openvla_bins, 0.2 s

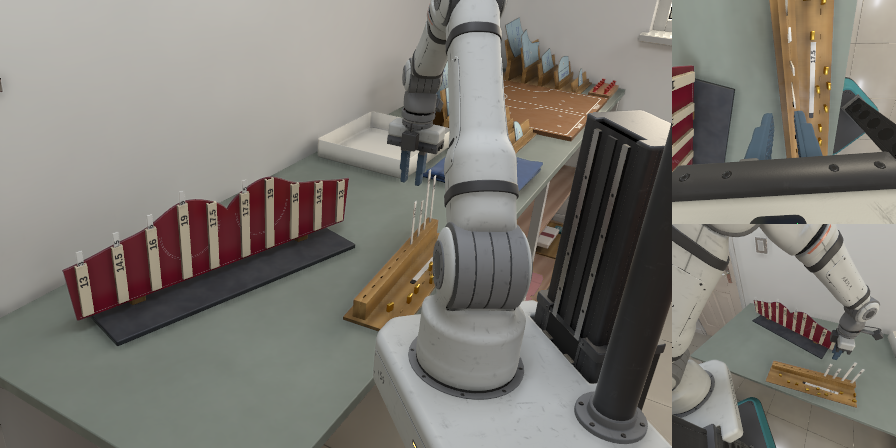R 164 -101 1436, -5 89 46, 89 25 -39, 22. Base. Camera 768, 4 -89 -46

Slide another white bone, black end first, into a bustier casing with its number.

135 144 132 128 128 128 52 128 128 128
